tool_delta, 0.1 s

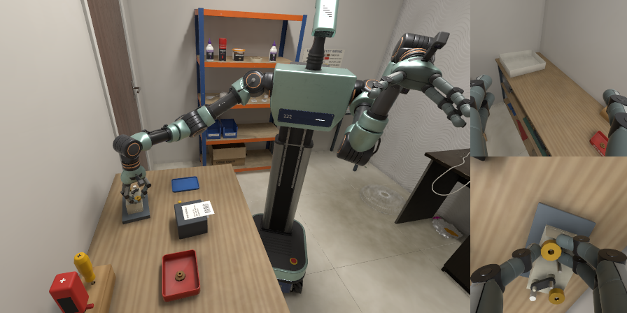R -358 633 699, -1 100 1, -71 0 -70, 17, tips 0 -17 146, 12 17 146, -12 18 147. L 341 117 409, -41 31 -86, -91 -12 39, 126, tips 0 75 145, 12 -74 147, -12 -74 147. Base. Camera 724, 3 52 86, 100 -5 0

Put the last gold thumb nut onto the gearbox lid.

R500500501500500500506t500496500i500504500m500502500 L500500500500500500500 B500500500
